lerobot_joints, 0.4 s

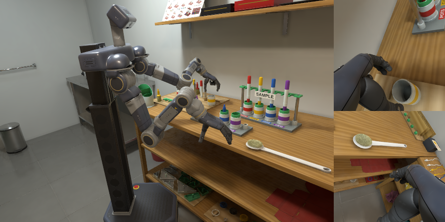R joints 12 26 15 109 10 -101 -22, 481 -320 131, 0 0 -100, 100 0 0, 96, tips 15 -12 123, 21 106 124, 4 106 125, -13 107 122, -28 104 102. L joints 4 65 68 73 -24 -91 -70, 552 465 128, 0 -1 -100, -100 8 0, 73, tips 15 -3 125, 23 -91 126, 7 -90 126, -10 -40 66, -21 -40 59. Torso joints 574. Base. Camera 389 -1161 602, -11 93 -36, 99 8 -9
{"right_j1.pos": 11.7, "right_j2.pos": 26.1, "right_j3.pos": 14.7, "right_j4.pos": 108.8, "right_j5.pos": 9.6, "right_j6.pos": -100.5, "right_j7.pos": -22.3, "right_grip.pos": 100, "right_thumb_x.pos": 14.9, "right_thumb_y.pos": -12.0, "right_thumb_z.pos": 123.1, "right_index_x.pos": 21.1, "right_index_y.pos": 105.6, "right_index_z.pos": 124.2, "right_middle_x.pos": 3.9, "right_middle_y.pos": 106.3, "right_middle_z.pos": 125.3, "right_ring_x.pos": -12.6, "right_ring_y.pos": 106.7, "right_ring_z.pos": 121.6, "right_little_x.pos": -28.2, "right_little_y.pos": 104.3, "right_little_z.pos": 102.2, "left_j1.pos": 4.5, "left_j2.pos": 65.5, "left_j3.pos": 67.6, "left_j4.pos": 73.3, "left_j5.pos": -23.6, "left_j6.pos": -90.9, "left_j7.pos": -69.6, "left_grip.pos": 76, "left_thumb_x.pos": 14.9, "left_thumb_y.pos": -2.6, "left_thumb_z.pos": 124.5, "left_index_x.pos": 23.4, "left_index_y.pos": -90.6, "left_index_z.pos": 125.7, "left_middle_x.pos": 6.7, "left_middle_y.pos": -90.0, "left_middle_z.pos": 125.6, "left_ring_x.pos": -9.8, "left_ring_y.pos": -40.0, "left_ring_z.pos": 65.8, "left_little_x.pos": -21.2, "left_little_y.pos": -39.5, "left_little_z.pos": 58.9, "t1.pos": 574.1, "forward.pos": 0.0, "left.pos": 0.0, "turn_left.pos": 0.0}

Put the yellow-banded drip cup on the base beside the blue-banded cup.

{"right_j1.pos": 11.7, "right_j2.pos": 26.1, "right_j3.pos": 14.7, "right_j4.pos": 108.8, "right_j5.pos": 9.6, "right_j6.pos": -100.5, "right_j7.pos": -22.3, "right_grip.pos": 100, "right_thumb_x.pos": 14.9, "right_thumb_y.pos": -12.0, "right_thumb_z.pos": 123.1, "right_index_x.pos": 21.1, "right_index_y.pos": 105.6, "right_index_z.pos": 124.2, "right_middle_x.pos": 3.9, "right_middle_y.pos": 106.3, "right_middle_z.pos": 125.3, "right_ring_x.pos": -12.6, "right_ring_y.pos": 106.7, "right_ring_z.pos": 121.6, "right_little_x.pos": -28.2, "right_little_y.pos": 104.3, "right_little_z.pos": 102.2, "left_j1.pos": 4.1, "left_j2.pos": 63.7, "left_j3.pos": 68.3, "left_j4.pos": 73.0, "left_j5.pos": -22.3, "left_j6.pos": -89.0, "left_j7.pos": -70.2, "left_grip.pos": 76, "left_thumb_x.pos": 14.9, "left_thumb_y.pos": -2.5, "left_thumb_z.pos": 124.5, "left_index_x.pos": 23.4, "left_index_y.pos": -90.6, "left_index_z.pos": 125.8, "left_middle_x.pos": 6.7, "left_middle_y.pos": -90.1, "left_middle_z.pos": 125.6, "left_ring_x.pos": -9.9, "left_ring_y.pos": -39.9, "left_ring_z.pos": 65.8, "left_little_x.pos": -21.6, "left_little_y.pos": -39.6, "left_little_z.pos": 58.2, "t1.pos": 574.2, "forward.pos": 0.0, "left.pos": 0.0, "turn_left.pos": 0.0}
